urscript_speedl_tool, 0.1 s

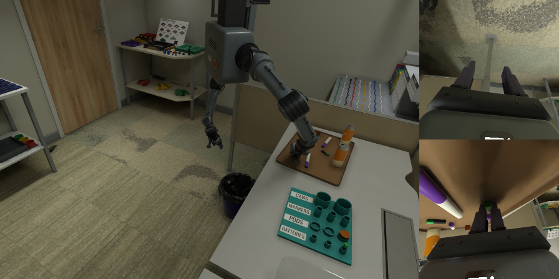R 529 837 1145, 12 76 63, -98 0 19, 13. L 116 1141 1624, 32 87 39, -77 0 63, 60. Base. Camera 1581, 2 56 83, 100 -4 0

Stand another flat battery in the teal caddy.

speedl(in_tool([-0.047, -0.005, -0.099, 0.02, 0.12, -0.02]), a=5) # right
rq_move(233) # right
speedl(in_tool([0.000, 0.000, 0.000, 0.00, 0.00, 0.00]), a=5) # left
rq_move(92) # left
set_base([0.000, 0.000, 0.00])
